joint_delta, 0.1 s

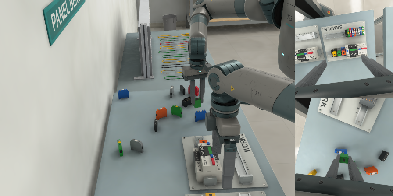R joints 60 71 -89 140 -117 81 -21, 356 -334 106, 0 -1 -100, 100 4 0, 28. L joints 96 56 -100 127 89 -84 60, 483 274 247, 0 0 -100, 17 98 0, 128. Torso joints 855. Base. Camera 766 928 834, -13 -87 -47, -98 18 -6

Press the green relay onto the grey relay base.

R506357520477506566644472 L500501500501500500500500 B500500500
